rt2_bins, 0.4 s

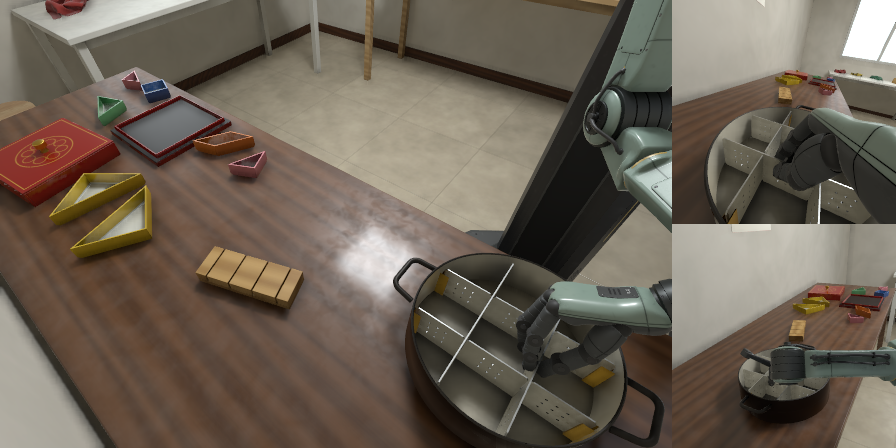R 483 311 73, 47 11 -87, 43 -89 13, 0, tips 21 48 148, 28 66 150, 5 64 150, -17 62 145. Base. Camera 819 353 596, -28 -60 -75, -89 45 -3

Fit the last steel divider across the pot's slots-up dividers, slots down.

0 128 128 159 128 128 128 250 128 124 129 128 131 128 128 131 128 128 131 128 128 128 128
